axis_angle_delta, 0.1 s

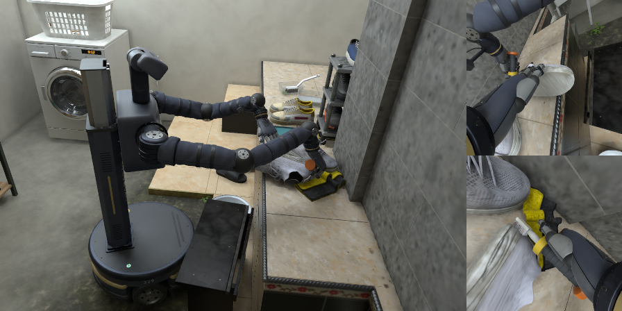R 701 -305 723, -34 4 -94, 86 -39 -33, 0, tips 66 96 78, 21 40 87, 5 38 79, -11 36 71, -29 42 53. L 572 -88 755, -1 -9 -100, -17 98 -8, 29, tips 55 -104 74, 26 -143 97, 4 -152 102, -18 -144 98, -40 -123 85. Base. Camera -11 -1355 1564, 28 80 -53, 95 -29 6

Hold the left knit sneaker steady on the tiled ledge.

right position: 1.0 0.5 -1.2; rotation: 0.22 0.91 0.36 3.5; thumb: -0.2 0.0 0.2; index: 0.1 -0.1 -0.7; middle: 0.0 -0.1 -0.5; ring: 0.0 0.0 -0.3; little: 0.0 0.0 0.0
left position: 0.0 0.2 -0.8; rotation: 0.87 0.49 0.02 2.6; gripper: 2.7; thumb: 0.0 0.0 0.0; index: 0.0 0.2 0.2; middle: 0.0 0.3 0.5; ring: 0.0 0.6 0.6; little: 0.0 0.0 0.0
base: 0.0 0.0 0.0
